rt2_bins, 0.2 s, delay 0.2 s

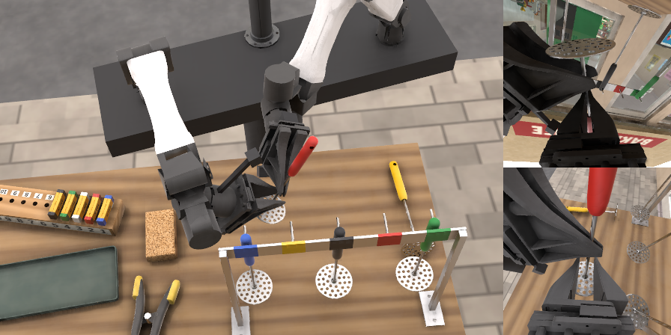R 500 -113 187, -3 74 -67, 100 -2 -7, 24. L 508 -105 219, 98 -13 14, 17 91 -38, 4. Camera 1116 -246 1228, -55 8 -83, 26 96 -8

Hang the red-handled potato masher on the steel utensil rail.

0 126 124 132 128 128 131 174 128 128 128 128 128 128 255
